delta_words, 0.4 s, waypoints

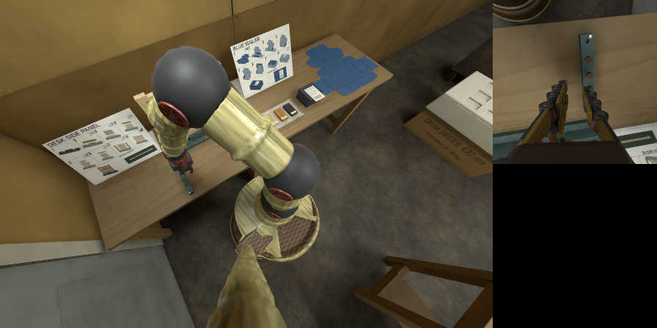R -315 815 311, -18 98 8, -86 -11 -50, 24. Base. Camera 956, 0 92 39, 100 0 0

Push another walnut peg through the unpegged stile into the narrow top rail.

R left 27 down 57 near 50 tipnear 4 ccw 4 tipright 10 B500500500
